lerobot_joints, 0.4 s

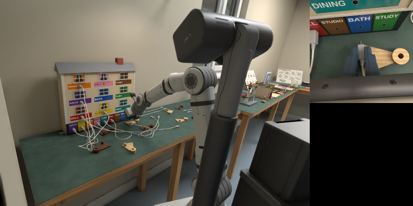R joints -20 14 110 10 14 -13, 628 222 799, 61 27 -75, 41 -91 0, 11. Torso joints 194. Base. Camera -331 391 1246, 89 -32 -32, -31 -95 9
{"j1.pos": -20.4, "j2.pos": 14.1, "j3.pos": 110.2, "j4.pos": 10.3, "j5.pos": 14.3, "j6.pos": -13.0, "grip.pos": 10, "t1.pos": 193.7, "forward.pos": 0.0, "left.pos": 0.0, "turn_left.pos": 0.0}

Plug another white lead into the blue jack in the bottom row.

{"j1.pos": -20.5, "j2.pos": 15.8, "j3.pos": 107.8, "j4.pos": 9.6, "j5.pos": 14.4, "j6.pos": -12.3, "grip.pos": 0, "t1.pos": 193.7, "forward.pos": 0.2, "left.pos": 0.0, "turn_left.pos": 0.0}
